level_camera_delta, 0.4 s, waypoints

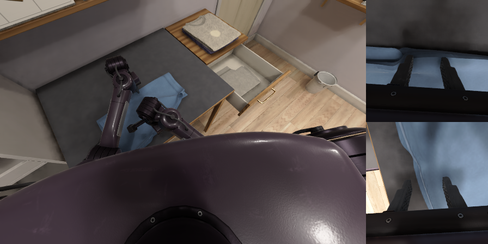R -126 582 219, -7 99 8, -65 -11 75, 50. L -269 581 409, -8 99 9, 76 0 65, 44. Base. Camera 775, 0 92 39, 100 0 0

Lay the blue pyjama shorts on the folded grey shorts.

R499506500500500500500 L500506501498500498500 B500500500
